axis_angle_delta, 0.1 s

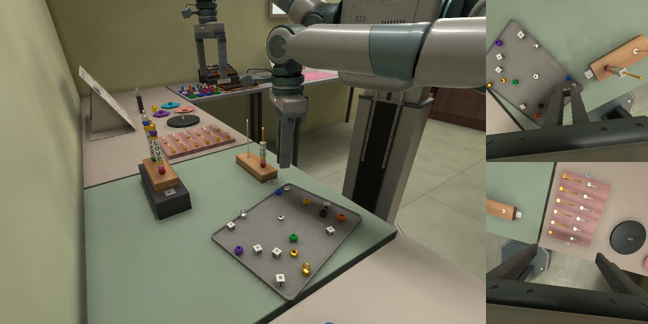R 459 -422 254, 0 0 -100, 0 -100 0, 128. L 565 41 109, 1 0 -100, -51 -86 0, 14. Base. Camera 970 408 400, -53 -70 -47, -78 62 -4

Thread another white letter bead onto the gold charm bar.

right position: 0.0 0.0 0.0; rotation: 0.99 -0.16 0.03 0.1
left position: -1.6 -4.9 4.2; rotation: -0.02 0.04 1.00 12.0; gripper: 1.0
base: 0.0 0.0 0.0
